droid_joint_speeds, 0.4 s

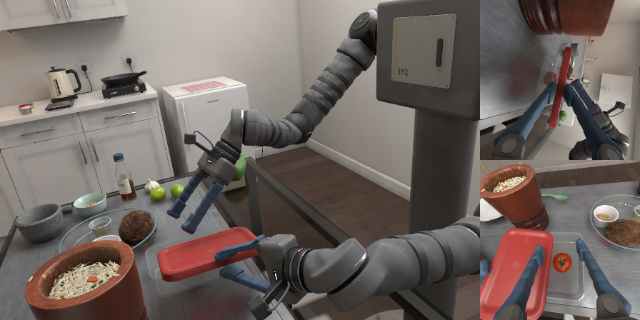R joints 43 8 -39 85 33 -85 -124, 738 -42 146, 74 12 -66, 17 -99 0, 70. L joints 32 17 -8 70 -118 77 -8, 698 135 126, 46 -84 -30, 3 -33 94, 15. Camera 831 674 546, -30 -88 -37, -92 37 -13

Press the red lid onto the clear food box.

[0.00, 0.00, 0.00, 0.00, 0.00, -0.01, 0.00, 0.63, 0.13, -0.39, 0.18, -0.72, 0.34, -0.06, -0.63, 0.93]
